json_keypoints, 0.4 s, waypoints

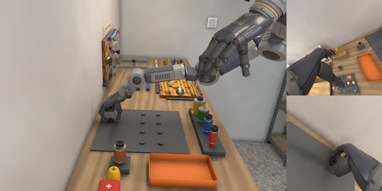R 711 -398 15, 0 0 -100, 96 -29 0, 37, tips 15 21 125, 24 73 125, 7 73 125, -10 40 66, -22 39 60. L 506 106 402, 0 0 -100, -100 0 0, 96, tips 15 12 123, 21 -106 124, 4 -106 125, -13 -107 122, -28 -104 102. Base. Camera 821 569 574, -24 -88 -41, -97 24 4
{"right": {"points": [711.2, -397.6, 134.9, 683.8, -389.5, 14.9, 738.4, -405.9, 14.9], "thumb": [15.0, 21.0, 124.6], "index": [23.9, 73.1, 125.5], "middle": [6.5, 72.8, 125.3], "ring": [-10.0, 40.2, 66.5], "little": [-21.5, 39.1, 60.0]}, "left": {"points": [506.3, 105.3, 521.8, 448.0, 105.6, 401.9, 564.0, 105.6, 401.7], "thumb": [15.1, 12.0, 123.1], "index": [21.1, -105.7, 124.2], "middle": [4.0, -106.2, 125.3], "ring": [-12.5, -106.9, 121.5], "little": [-28.1, -104.4, 102.2]}, "base": [0.0, 0.0, 0.000]}

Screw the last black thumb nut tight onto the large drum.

{"right": {"points": [709.5, -397.7, 134.4, 681.9, -388.3, 14.4, 737.4, -405.7, 14.4], "thumb": [15.0, 19.8, 124.6], "index": [23.4, 73.1, 125.5], "middle": [6.6, 72.7, 125.3], "ring": [-10.1, 41.0, 65.9], "little": [-21.3, 39.3, 60.1]}, "left": {"points": [506.2, 105.4, 521.7, 448.1, 105.6, 401.7, 564.1, 105.6, 401.6]}, "base": [-0.6, -0.2, 0.000]}
